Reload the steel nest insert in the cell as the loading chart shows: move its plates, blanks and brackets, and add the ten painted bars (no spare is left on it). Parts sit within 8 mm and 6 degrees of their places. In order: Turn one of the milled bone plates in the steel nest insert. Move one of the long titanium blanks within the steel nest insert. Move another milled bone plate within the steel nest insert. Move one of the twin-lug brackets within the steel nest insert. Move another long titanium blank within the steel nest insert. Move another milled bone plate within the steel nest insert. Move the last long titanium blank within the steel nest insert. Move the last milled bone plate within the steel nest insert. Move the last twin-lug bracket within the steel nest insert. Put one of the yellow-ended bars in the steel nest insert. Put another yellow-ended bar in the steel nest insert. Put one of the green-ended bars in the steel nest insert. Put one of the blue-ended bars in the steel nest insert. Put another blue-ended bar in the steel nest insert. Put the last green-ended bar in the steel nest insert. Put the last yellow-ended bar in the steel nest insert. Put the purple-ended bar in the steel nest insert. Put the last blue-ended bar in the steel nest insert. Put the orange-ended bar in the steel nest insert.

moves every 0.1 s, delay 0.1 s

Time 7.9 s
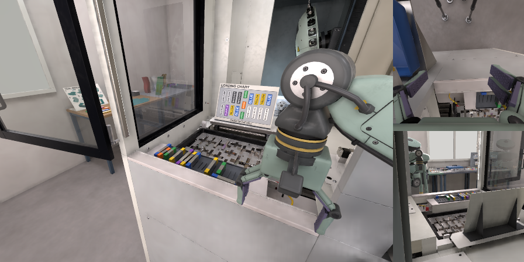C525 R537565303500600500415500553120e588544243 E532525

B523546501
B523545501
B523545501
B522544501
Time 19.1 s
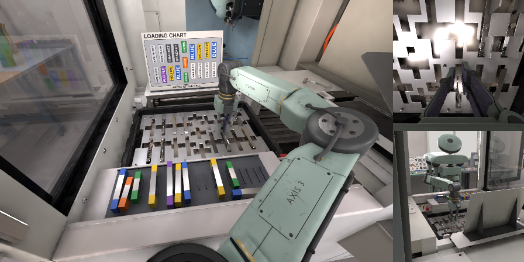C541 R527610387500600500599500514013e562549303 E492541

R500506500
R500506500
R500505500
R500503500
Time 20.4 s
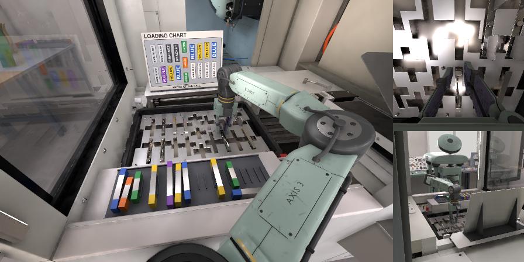C541 R527613387500600500599500514025e562551303 E492541

R498482501
R484477505
R468478510
R455484514
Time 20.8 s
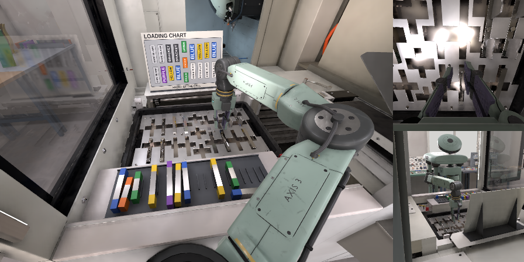C541 R521605389500600500599500514025e557547306 E492541

R451490516
R447494518
R447498517
R448503516
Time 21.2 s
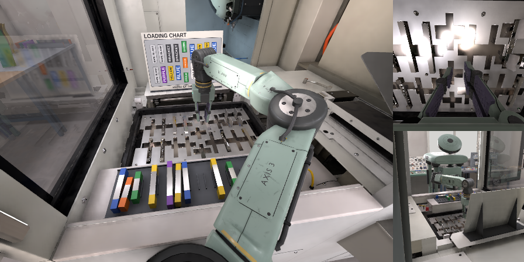C541 R499602396500600500599500514025e543546317 E492541

R454508515
R468513511
R483516506
R494512502
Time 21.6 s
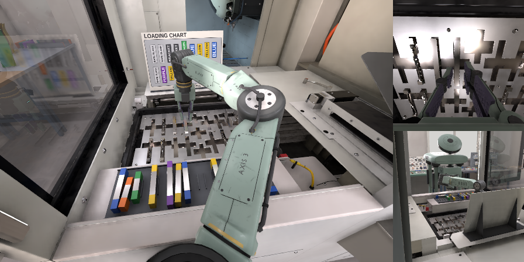C541 R485607401500600499599500514025e533550324 E492541

hold
hold
hold
hold
R501506499
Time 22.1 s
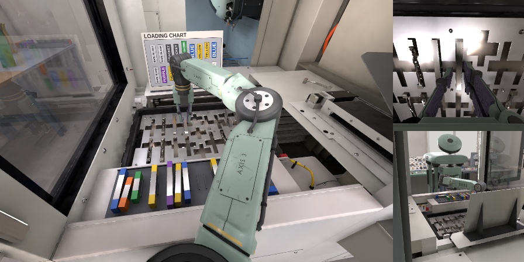C541 R485608401500600500599500514025e533550325 E492541

R501513498500501500500
R501515498
R500510500
R500505500
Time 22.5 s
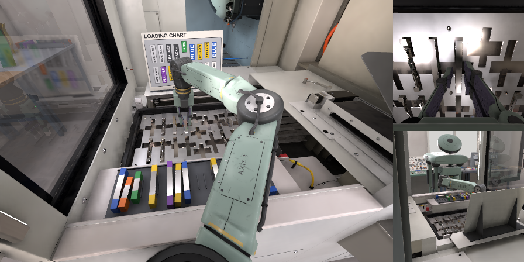C541 R485613400500600500599500513025e535552325 E492541

R500502500
hold
hold
R500500500500500500476
hold
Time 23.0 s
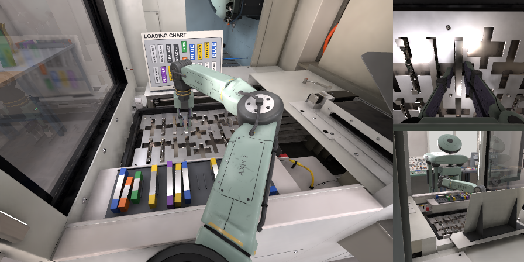C541 R485614400500600500599500513025e535552325 E492541

hold
hold
hold
hold
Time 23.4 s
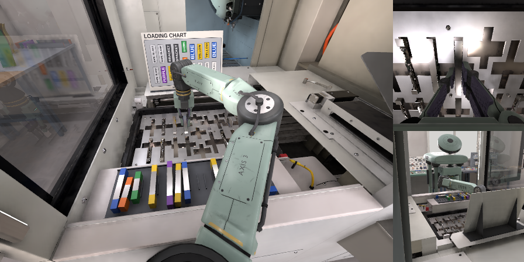C541 R485614400500600500599500513014e535552325 E492541

R500495500
R500486500
R493474499
R482465498
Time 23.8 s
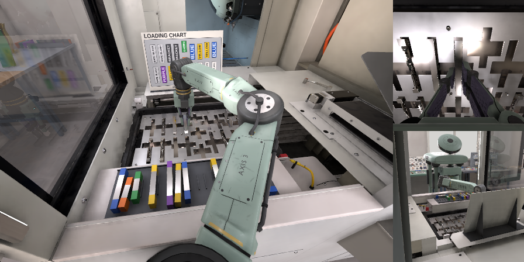C541 R485610400500600500599500513014e534550324 E492541

R468466496
R456476495
R448487494
R446498493
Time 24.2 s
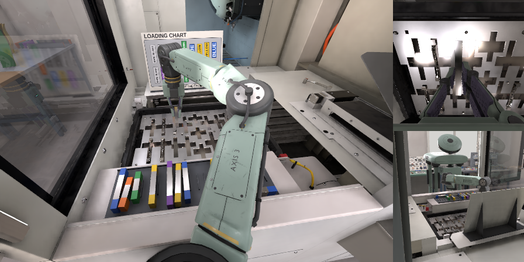C541 R470598398500600500599500514014e522545327 E492541

R449508494
R453518494
R465523496
R481522498
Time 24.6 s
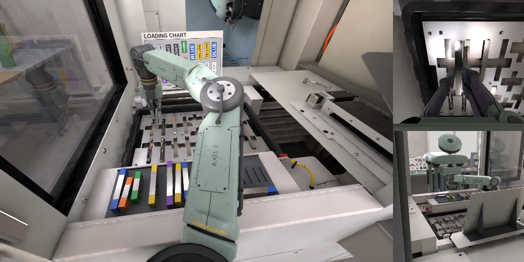C541 R449603396501600500599500514014e511548331 E492541

R493516499
hold
R500500500
hold
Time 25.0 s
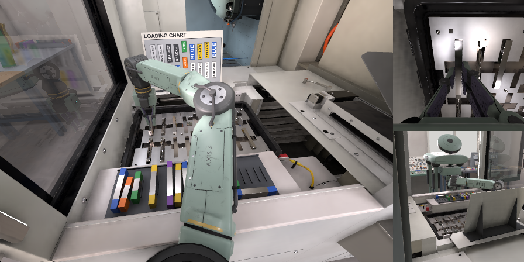C541 R446608395500600500599500513014e510550332 E492541

hold
R500500500
R500501500
R500503500
R500504500
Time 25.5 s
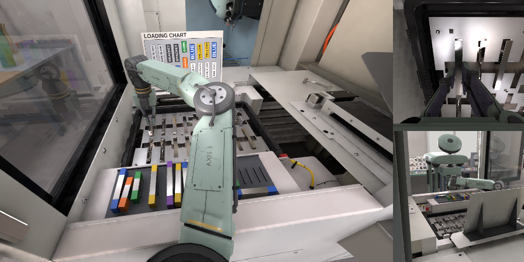C541 R446609395500600500599500513014e510551332 E492541

R500505500
R500505500
R500506500
R501505500
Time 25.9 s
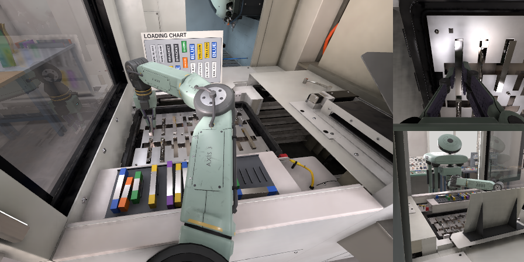C541 R446612395500600500599500514014e510552332 E492541

R501505500
R500504500
hold
hold
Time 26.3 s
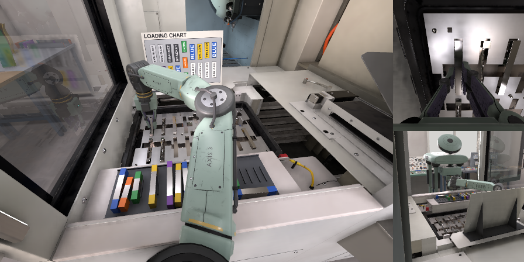C541 R446614395500600500599500513014e511553333 E492541

R500500500
hold
R500500500500499500515
R500500500500499500510
R500500500500500500500
hold
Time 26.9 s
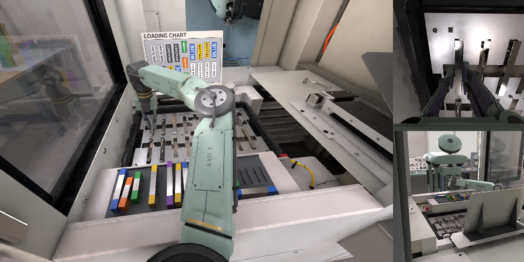C541 R446614395500600500599500514023e511553333 E492541

R500499500
R501492500
R503484497
R513480489
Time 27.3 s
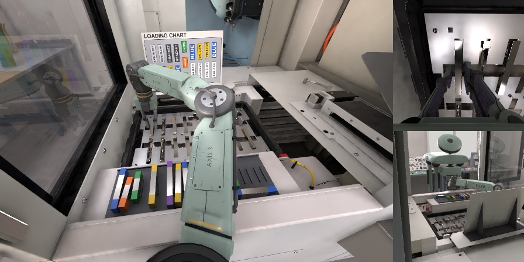C541 R446610395500600500599500514024e511551332 E492541

R523481481
R530489476
R529499476e538499488
R522507482e530507492
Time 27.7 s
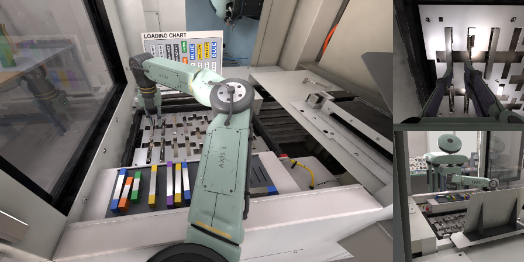C541 R456605387500600501599500514024e526547327 E492541

R513510489
R505507495
hold
hold
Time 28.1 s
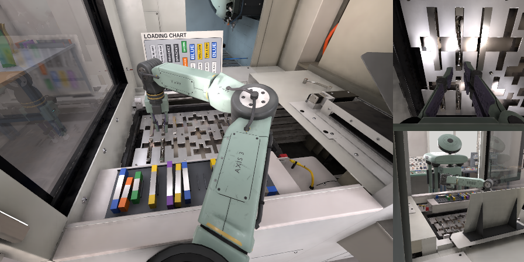C541 R460608383500600500599500514024e530548325 E492541

R501507500
R501514499
R500515500
R500510500
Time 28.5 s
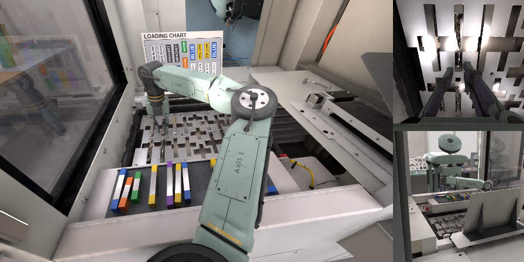C541 R461612383500600500599500514024e531550326 E492541

R500505500
hold
hold
hold
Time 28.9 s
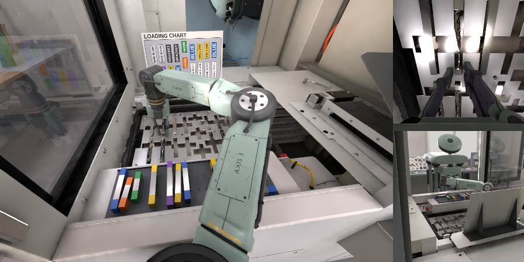C541 R461614383500600500599500514024e531551326 E492541

R500500500500500500476
hold
hold
hold
hold
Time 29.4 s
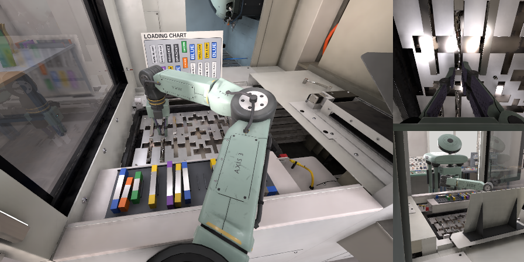C541 R461614383500600500599500514014e531551326 E492541

hold
R500495500
R500486500
R505474497
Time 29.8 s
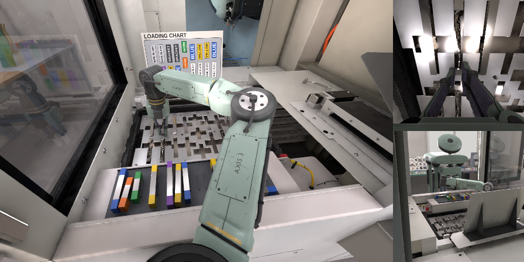C541 R461611383500600500599500514013e531550326 E492541

R514465493
R527466488e523491485
R539474483e535501481
R547485480e540502476
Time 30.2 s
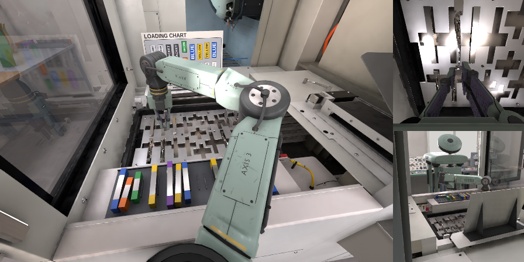C541 R469599380500600501599500514013e540546320 E492541

R550492478e541500471
R551498476
R550503477
R551507478
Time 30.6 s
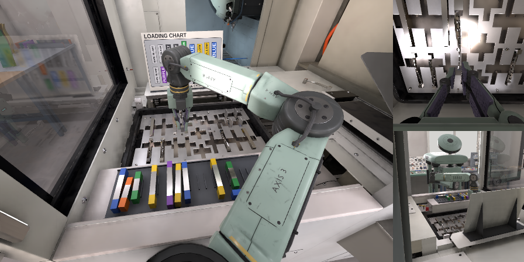C541 R490596370500600501599500514013e557546306 E492541

R550511478
R548515478
R544519480
R533520485
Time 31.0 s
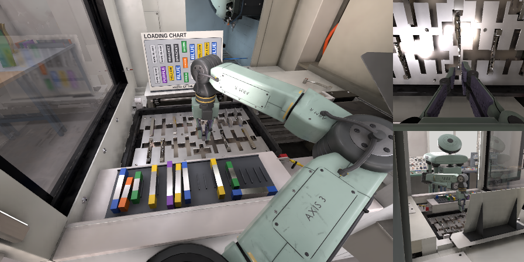C541 R510601361500600500599500514013e571551291 E492541

R521519491
R511514496
hold
hold
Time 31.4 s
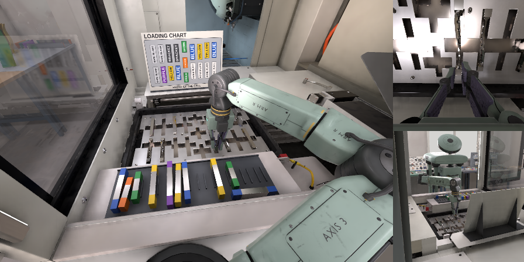C541 R518608357500600500599500514013e574554286 E492541

R500500500
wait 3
R500501499
R500503499
R500505500
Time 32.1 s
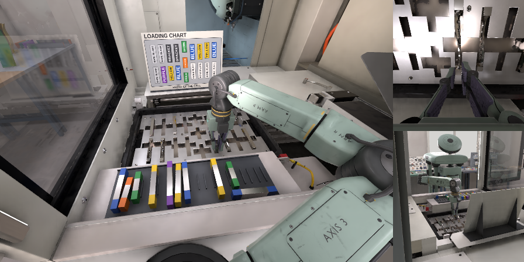C541 R519609357500600500599500514013e574554286 E492541

R500505500
R499505500
R500505500
R500506500
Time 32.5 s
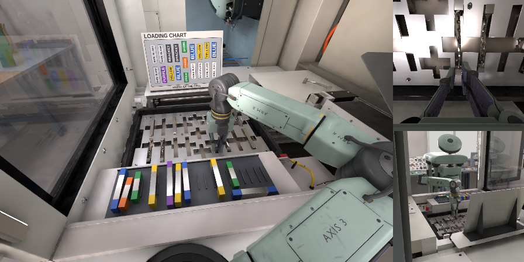C541 R518611357500600500599500514013e574555286 E492541

R500506500
R500506499
R500504499
R500502500
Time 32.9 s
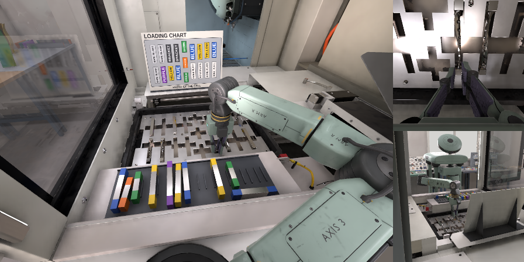C541 R518614357500600500599500514013e575556286 E492541

hold
hold
R500501500500500500515
R500501500500500500511
hold
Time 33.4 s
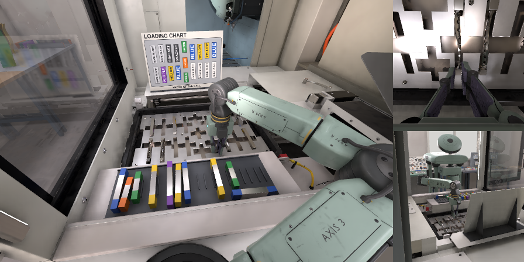C541 R518614357500600500599500514020e575556286 E492541

hold
R500496501
R500488501
R503480507
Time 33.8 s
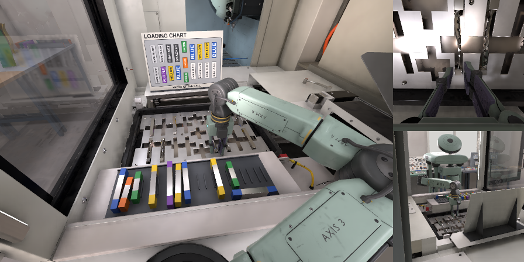C541 R518612357500600500599500514025e574555286 E492541

R509475517
R513476529
R517480538
R519485543
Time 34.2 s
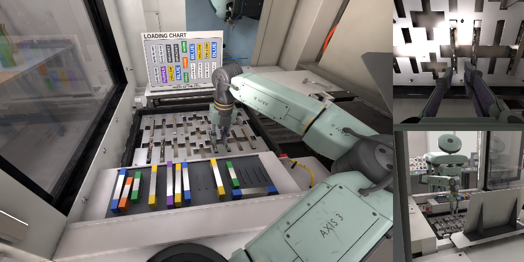C541 R522603366500600500599500514025e570552292 E492541

R521489544
R521493544
R521497545
R519502543
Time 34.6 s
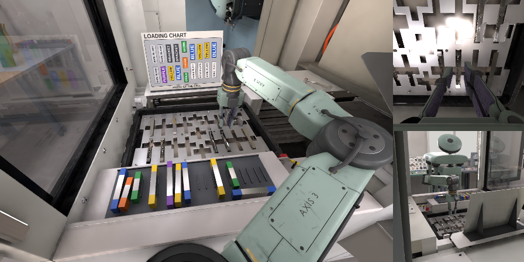C541 R532598387499600499599501514025e562552304 E492541

R518508539
R514512530
R509514519
R505512510
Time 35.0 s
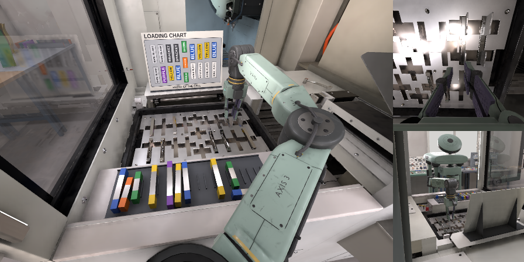C541 R538602399499600499599501514025e554556313 E492541

R502507504
hold
hold
hold
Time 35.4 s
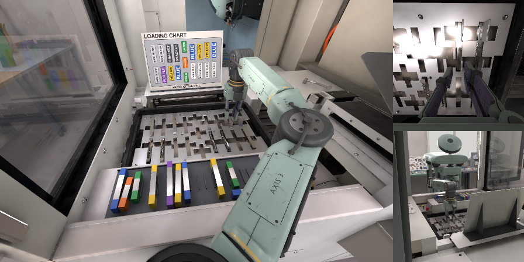C541 R539604401500600499599500514025e554556313 E492541

R504500501
R506500501
R505503501
R502508501
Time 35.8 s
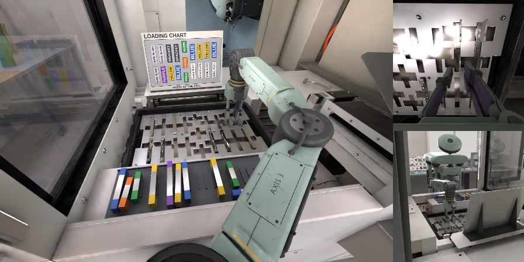C541 R540604401500600500599500514025e554557313 E492541

R500516500
R500522500
R500519500
R500511500
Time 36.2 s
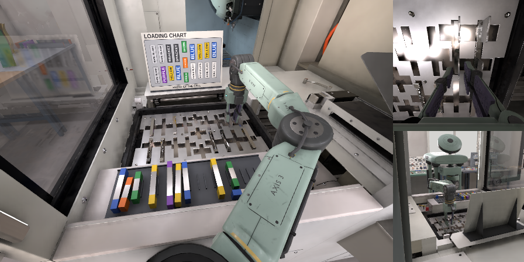C541 R540612401500600500599500514025e556560313 E492541

hold
R500501500
hold
hold
R500500500501500500476
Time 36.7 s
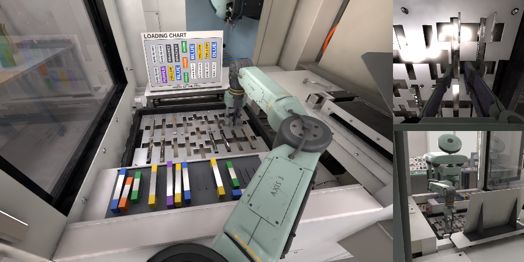C541 R540613401500600500599500514025e556561313 E492541

hold
R500500500500500500500
R500500500
hold
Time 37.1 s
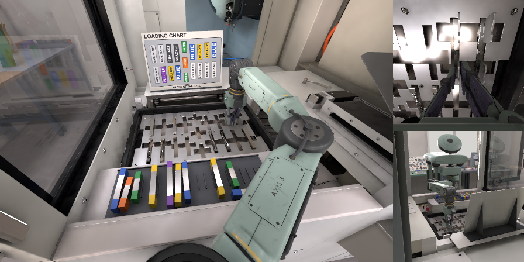C541 R540613401500600500599500514003e556561313 E492541

hold
hold
hold
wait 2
R501499500499500505500
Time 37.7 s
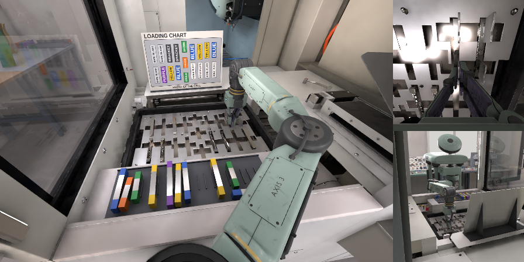C541 R540613401500600500599500514003e556561313 E492541

R502499500499500510500
R503499500498500514500
R505499500498500516500
R505499500498500517500
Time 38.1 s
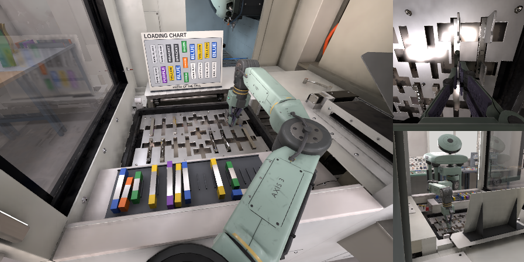C541 R541613401486599498598514514004e556564313 E492541

R506500500498500514500
R505500500499500509500
R505500500
hold
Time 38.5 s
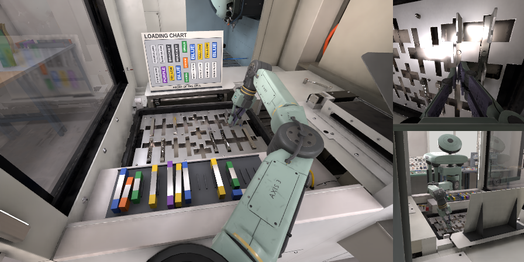C541 R541613402470595496595530513007e556567315 E492541

hold
R507500501
R509500501
hold
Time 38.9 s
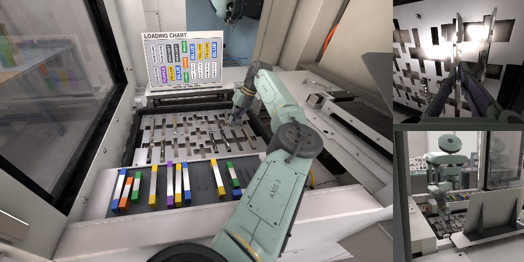C541 R542613402470595496594531513007e555567315 E492541

hold
R510500501
R512500501
hold
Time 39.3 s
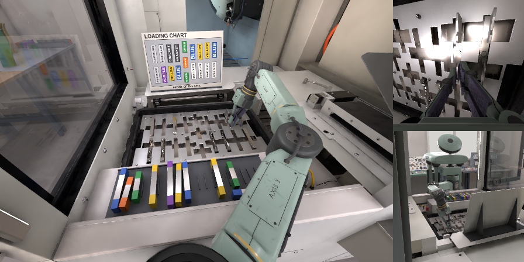C541 R542613402470595496594531513004e555567315 E492541

hold
hold
R502499500501500492500
R496499499502500487500
